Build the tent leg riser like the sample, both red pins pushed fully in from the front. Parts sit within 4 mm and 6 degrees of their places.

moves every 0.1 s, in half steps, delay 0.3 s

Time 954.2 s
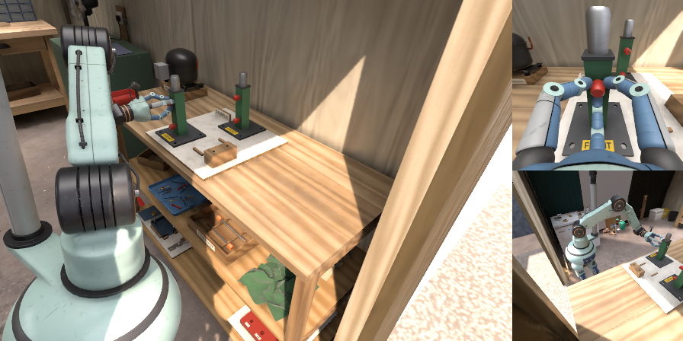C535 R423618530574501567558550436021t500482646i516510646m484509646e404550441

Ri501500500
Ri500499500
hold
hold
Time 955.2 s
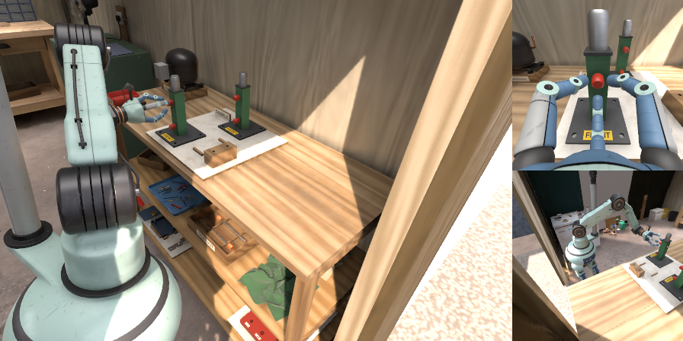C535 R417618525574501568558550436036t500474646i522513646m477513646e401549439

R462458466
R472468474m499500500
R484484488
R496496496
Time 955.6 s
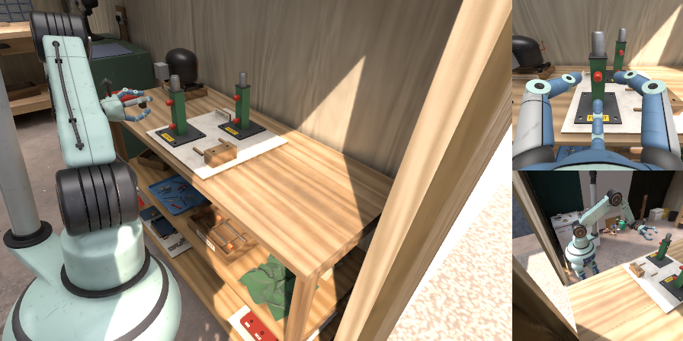C535 R405610514574501568558550436054t500465646i530517646m470518647e395543432

hold
hold
hold
hold
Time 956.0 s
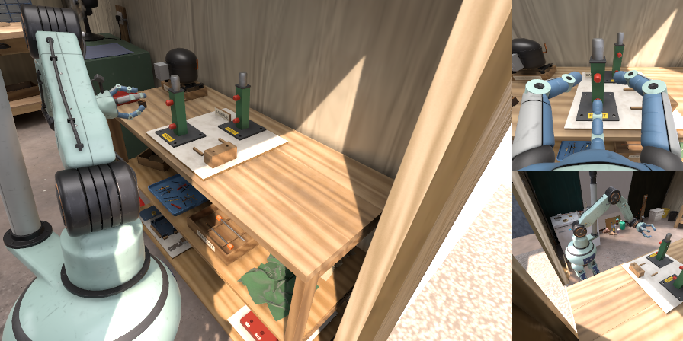C535 R402607511574501567558550436054t500465646i531517646m469518647e394540429

hold
hold
hold
hold
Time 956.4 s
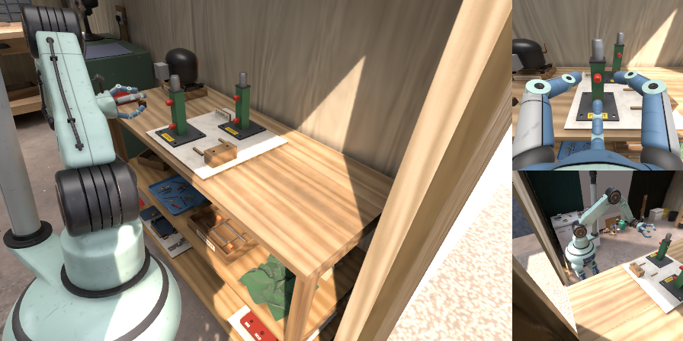C535 R402607511574501567558550436054t500465646i531517646m469518647e394540429

hold
hold
hold
hold
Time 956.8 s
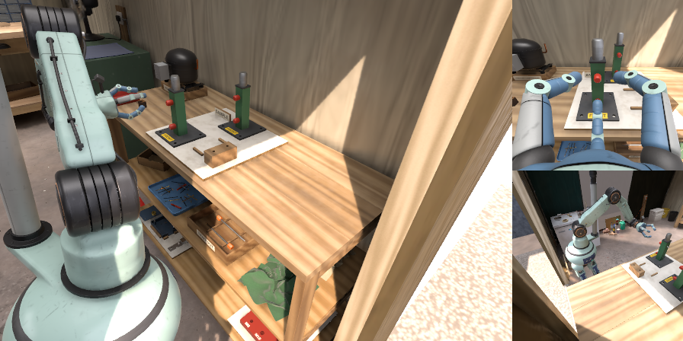C535 R402607511574501567558550436054t500465646i531517646m469518647e394540429

done
